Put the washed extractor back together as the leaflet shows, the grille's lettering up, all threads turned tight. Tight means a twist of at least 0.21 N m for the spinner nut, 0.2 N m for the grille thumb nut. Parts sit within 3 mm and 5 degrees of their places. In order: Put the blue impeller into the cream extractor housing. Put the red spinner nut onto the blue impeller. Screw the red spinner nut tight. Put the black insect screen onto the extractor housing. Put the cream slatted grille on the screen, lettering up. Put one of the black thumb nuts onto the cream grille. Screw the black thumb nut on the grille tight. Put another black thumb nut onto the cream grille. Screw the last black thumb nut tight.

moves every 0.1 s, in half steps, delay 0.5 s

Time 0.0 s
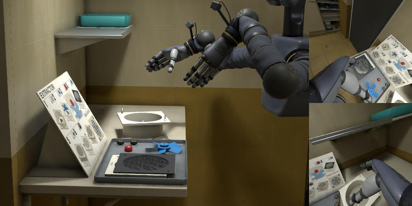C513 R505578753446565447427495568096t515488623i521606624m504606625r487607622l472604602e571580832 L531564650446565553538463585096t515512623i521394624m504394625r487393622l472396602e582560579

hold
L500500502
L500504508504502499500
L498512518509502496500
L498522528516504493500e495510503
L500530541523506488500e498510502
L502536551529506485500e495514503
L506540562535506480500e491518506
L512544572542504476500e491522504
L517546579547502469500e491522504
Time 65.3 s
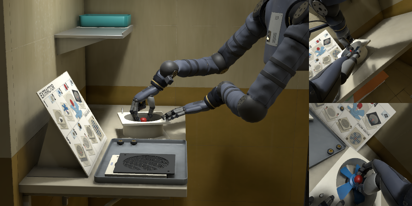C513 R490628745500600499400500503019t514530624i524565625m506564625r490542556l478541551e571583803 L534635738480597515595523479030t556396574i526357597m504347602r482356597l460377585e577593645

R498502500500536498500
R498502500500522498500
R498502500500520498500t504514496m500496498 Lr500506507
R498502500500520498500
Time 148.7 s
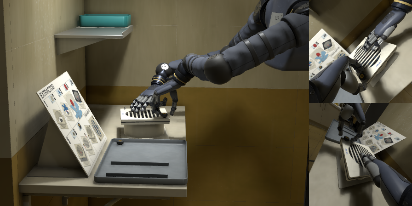C513 R498631771497598480446481418030t556604574i527643597m504654602r482645598l460623585e584574822 L511617730500600501600500493036t515479624i524428626m506427625r490460566l478461559e550564648

Rm498487512r500496504
hold
Rm498487512
hold
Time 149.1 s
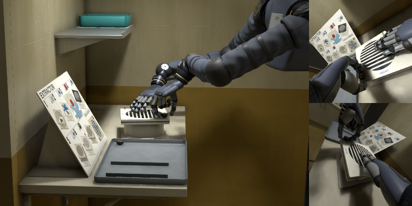C513 R498631771497598479446481418030t556604574i527643597m505654602r482645598l460623585e584574822 L511618730499600501597500526036t515479624i524428626m506427625r490460566l478461559e552567657

L496504501
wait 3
Lt500494500i500507500m501505500
L496502501
Rr499497504 Li500507500m500505500
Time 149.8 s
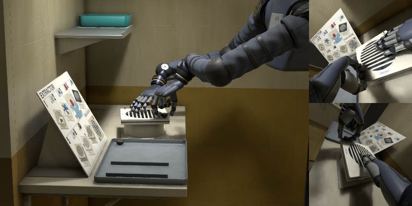C513 R498631770497598480446481418029t556604574i527643597m504653602r482645598l460623585e584574822 L510618730500600501597500526036t515479624i524428626m506427625r490460566l478461559e552567657

Lt500495500i500507500m500505500
Lt500496500i500507500m500505500
Rm498487513r500498502 Lt500495500i500507499m500505500
Rr500497503 Lt500499500i499504499m500501500
Lt501492498i499506498m500503498r500500499l501499499
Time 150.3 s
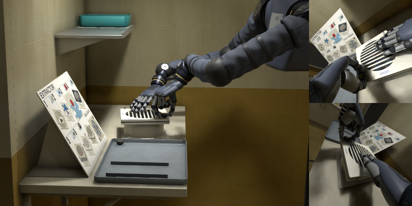C513 R498631771497598480446481418029t556604574i527643597m504653602r482645597l460623585e584574822 L510619730500600501597500526025t515473624i524435626m507432625r490460566l478461559e552567657

Lt501486495i498508497m500506497r500500497l501500497
Rr500496504 Lt502482494i498510496m499508496
L500500500500508500500r500500497l501500497
L498500500500532500500i498511497m499509497r500500497l501500497
L498500500500558500500r500500497e486480446
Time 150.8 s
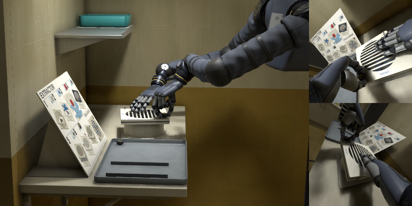C513 R498631771497598479446481418030t556604574i527643597m504654601r482645597l460623585e584574822 L510618730500600501597500526019t515471625i524439626m506435626r490460566l479461559e552567657

Rr499496504 L498500500500582500500t501484495r500500497l500500498
Rm498486513 L498502500500598498500
L498502500500606498500t500483495r500499497l500499498e486458428
Rr500496504 L498502500500604500500
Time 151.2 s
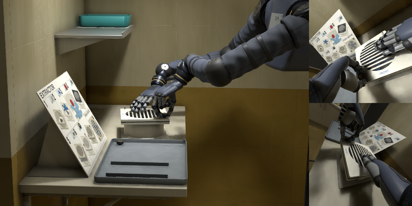C513 R498631771497598479446481418030t556604574i527643597m505654601r483645597l460623585e584574822 L510619731500600500599500516016t516469624i524439626m506436625r490460562l479461556e551566655

Rr500496504 L498502500500590500500
L498502500502578498500r499499498l500499499
Rr500495505 L496502499502572498500
L496502499500568498500
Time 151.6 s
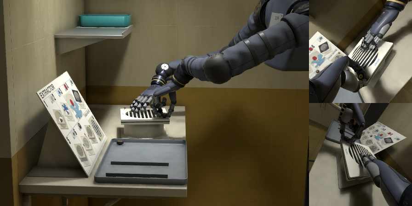C513 R498631770497598480446481418029t556604574i527643597m504653602r482644597l460623585e584574822 L510619730500600500587499451016t516469624i525440626m506437625r490460559l479461553e548559640

L496502501500564500500r500499499l500499499
Rr500495505 L496502501500564500500
L494502501500572498500
L496502501500582498500
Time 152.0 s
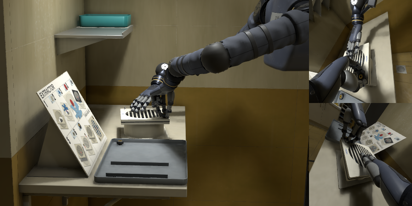C513 R498631770497598479446481418029t556604574i527643597m504653602r482644598l460623585e584574822 L510619730500600500543500410016t515470624i525440626m506437625r490459557l479459552e546551636

Rr500495506 L496502501502582498500
L495502503500574498500t499483494m500507497r500499500
Rr500496505 L497500504500556500500
Rr500497504 L497500504500528500500
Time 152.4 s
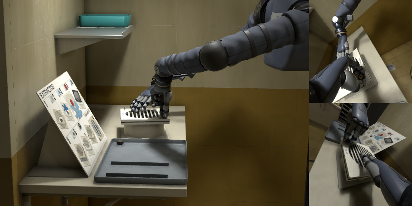C513 R498631770497598480446481418029t556604574i527643597m504653602r482644598l460623585e584574822 L510619730500600499495499400016t516470624i525440626m506437625r490458556l478458551e546553641

hold
hold
Rr500497503 L497500504500498500500t498486496i498508497m500505498
L497500504500492500500t499495499i499503499m500502499
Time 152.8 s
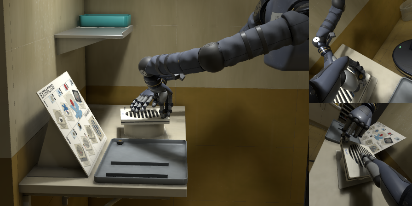C513 R498631770497598480446481418029t556604574i527643597m504653602r482644598l460623585e584574822 L510619730500600500446500416016t516470624i525441626m506437625r490457556l478458551e546554656

Rm499487512 L497498504500476500500t500501500i500499500m500499500
Rr501497503 L495494503500458500500t500502500i500498500m500498500
L496494501500436500500t501502500i500496500m500497500
Rr500496504 L496496499500418500500t500503500i500496500m500496500e497488422
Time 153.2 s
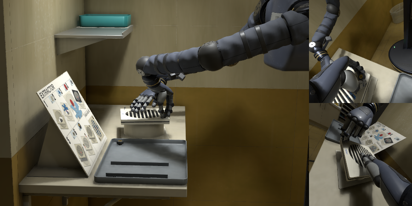C513 R498631770497598479446481418029t556604574i527643597m504653602r482645598l460623585e584574822 L510619730500600500443500418016t516470624i525441626m506437625r490457556l478458551e546554657

L498500500500418498500t500508500i500487499m500492500r500500503l500501501
L498500500500426498500t500507500i499489499m500494500r500501504l501502505
L500502502500430498500t500503500i499493499r500504505l500501504e500486469
R505518505 L500502502500430500500i499500500r500502505l500501503
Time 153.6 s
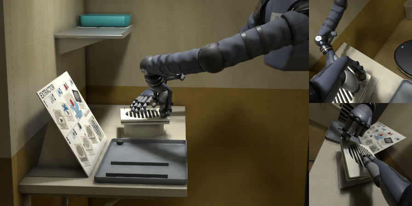C513 R498631771497598479446481418030t556604574i527643597m505654602r483645597l460623585e584574822 L510618730500600499470499405022t515473625i525437626m506435625r490457556l478458551e546555647

Rm498487513 L500502502500430500500r500500504l501502503
L498502502500426500500r500499503l501502503
L496502501502418500500r500500502
L495500503502412500500r500500502
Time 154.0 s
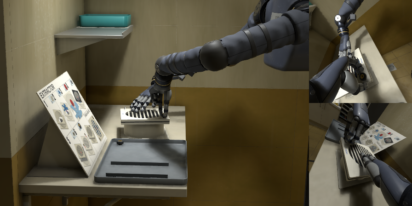C513 R498631771497598479446481418029t556604574i527643597m505653602r483645598l460623585e584574822 L510617730500600499526499403038t515480625i524426625m506428625r490459560l479460554e545550636

Rr500497504 L496500501500408500500r500500502l500499501
Rm498486513 L496502501498408500500r500500501e510536563
L496504501498408500500l500499501
Rr500497503 L496506501498416500500l500500501
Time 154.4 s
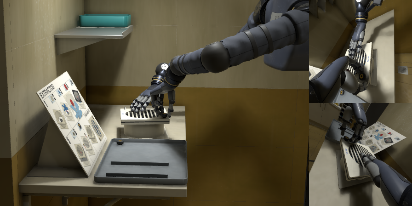C513 R498631771497598480446481418030t556604574i527643597m504654602r483645597l460623585e584574822 L510618730501600500573500431036t516479625i524428626m506428625r490459564l479462558e547554636

Rr500496504 L498510500498430500500l500500501e511518566
Rr500497503 L500510498498454500500
hold
L498504500
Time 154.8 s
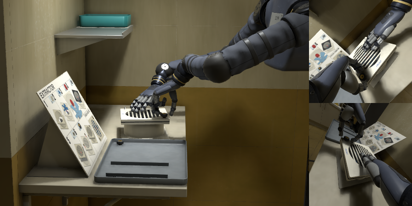C513 R498631771497598480446481418030t556604574i527643597m504654602r483645598l460623585e584574822 L510617730500600502600500491036t516479625i524428626m506428625r490459566l479461559e549563648

L498502502498500500500
L498502502
Lt499499500i500501500
Lt499495500i500505500m501504500
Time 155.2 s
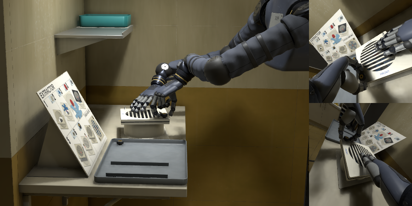C513 R498631771497598479446481418030t556604574i527643597m504654602r483645597l460623585e584574822 L510619730499600501597500526036t516479625i524428626m506428625r490459566l479461560e551566657

Rr499497503 Li500505500
Lt500495500i500506500m500504500
Rm498486513 Lt500495500i500506500m500504500
Lt500495500i500506500m500504500
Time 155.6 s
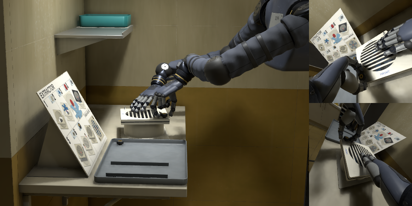C513 R498631771497598480446481418030t556604574i527643597m504654602r483645597l460623585e584574822 L510619730499600501597500526036t515479625i524428626m506428625r490459566l479461560e551566657

Lt500495500i500506500m500504500
Lt500501500i500506500m500505501
Li500501499m500505500
Lt500493498i499504498m500501499
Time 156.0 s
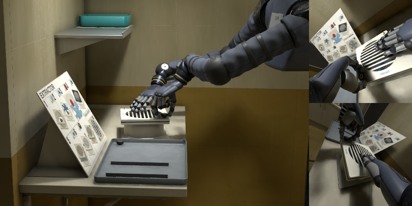C513 R498631771497598480446481418030t556604574i527643597m504654602r482645597l460623585e584574822 L510619730499600501597500526024t515473625i524435626m506433625r490459566l479461560e551566657

Rr500497504 Lt501485496i499506498m500502498r500500498l500499498
Lt502481495i499508498m499504497r500500497l501500497
Lt501486496i499507498l501499497
Rr500497503 L496502499500516500500r500500497l501499497
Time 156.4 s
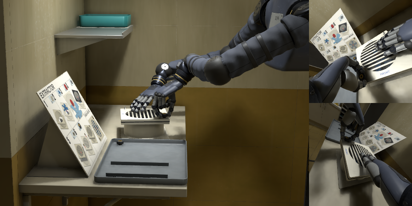C513 R498631771497598480446481418029t556604574i527643597m504654602r482645597l460623585e584574822 L510618730499600500597501526020t515473625i524439626m506437626r490459566l479461560e551565657

Rr500498502 L496502499500542498500m500505498r500500497
L496500499500570498500l500500498
Rr500497503 L496502499500592500500t501485496i498508498m500505498r500500497l500500498e485470424
L498502500500604500500t501484496m500506498l500500498
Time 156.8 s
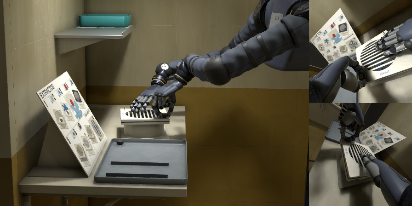C513 R499631771497598480446481418029t556604574i527643597m504653602r482645598l460623585e584574822 L510619730499600500597500526017t515470624i524439626m506436625r490459563l479461557e551566657

Rm499485514 L498502500500606500500t501482495i498509497m500507498r500500497l500499498e485452434
Rr500497503 L498502500500598498500l500499498
L496502499502582498500m500507497r499499498
L496502499502572498500i498510497l500499499
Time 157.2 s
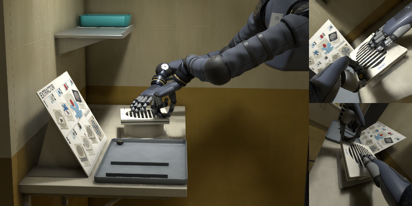C513 R499631771497598480446481418030t556604574i527643597m504654602r482645597l460623585e584574822 L510619730500600500598500479017t515470624i524439625m506437625r490459560l479460554e549562646

Rr500497504 L496502499500568500500
L496502501500566500500r500499499
L496502501500566498500
L496502501500568498500
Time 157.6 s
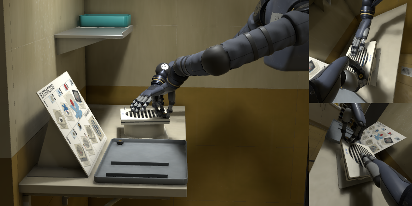C513 R498631771497598480446481418029t556604574i527643597m504653602r482645597l460623585e584574822 L510619730500600500561499421017t515469624i524439626m506437625r490459557l479459552e546553636

Rr500497503 L496502501502576500500
L496502501502582500500
L498502502500580498500
L498502502500570498500
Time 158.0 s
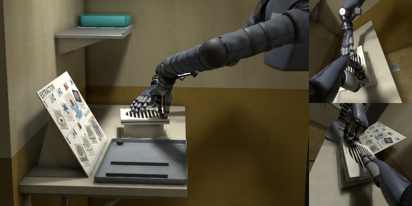C513 R499631771497598480446481418029t556604574i527643597m504653602r482645598l460623585e584574822 L510619730500600499517499401017t516469624i524439626m506437625r490458556l478458551e545550638

L497500504500548498500
Lt499483494r500499499
hold
hold
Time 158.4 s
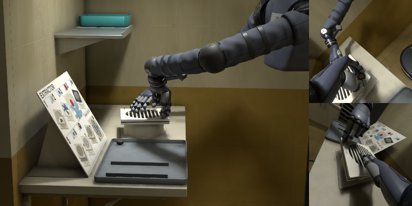C513 R498631771497598480446481418029t556604574i527643597m504653602r482645597l460623585e584574822 L510619730500600499461499408017t516469624i524439626m506437625r490458556l478458551e545554650

L498502502500498500500t499489497i499507498m500504499
L498500502500492500500t500497500i500501500m500501500
L498498502500476500500t500501500i500499500m500499500
L496494501500458500500t501502500i500497500m500498500
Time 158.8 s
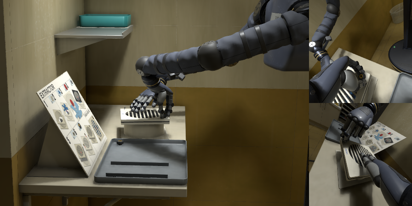C513 R498631771497598480446481418029t556604574i527643597m504653602r482645597l460623585e584574822 L510619730501600500443500418017t516469624i524439626m506437625r490457556l478458551e546554658

Rm498485514 L496494501500436500500t501503500i500496500m500497500
L496498499500420500500t501504500i499493500m500494500r500501501l500500501e499488422
L498500500500418500500t500507500i499490499m500493500r500500503l500502503
L500500500500424500500i500493499m500495500r500501504l500501503
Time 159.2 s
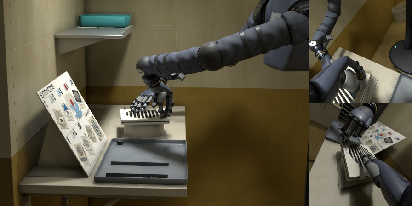C513 R498631771497598480446481418029t556604574i527643597m505653602r482645597l460623585e584574822 L510619730500600499450500413019t515471625i524438626m506436625r490457556l478458551e545554654

L500502502502430500500t499503499i500497499r500502507l501502505e502496468
L500502502502430498500l500500503e515532476
L500502502500428498500i500501500r500500504l500500503e527562489
L496502501500422500500r500500502l500500502
